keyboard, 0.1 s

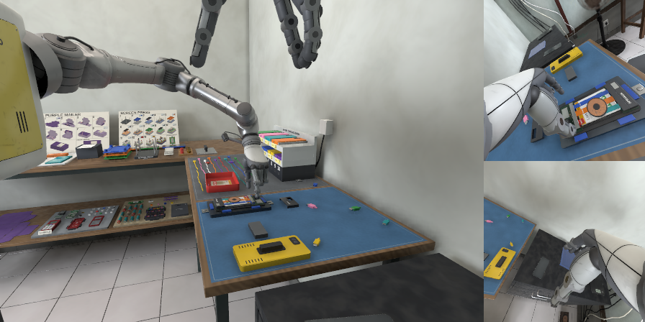R 11 -45 314, 0 100 0, 100 0 4, 104, tips 9 -10 133, 25 112 135, 7 113 135, -11 113 131. L 29 301 772, -5 100 -4, -32 2 95, 51, tips 11 -5 134, 16 -97 136, 7 -47 80, -11 -44 71. Base. Camera 364, 0 25 97, 100 2 0

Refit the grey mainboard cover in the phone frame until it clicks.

L> d23 w4
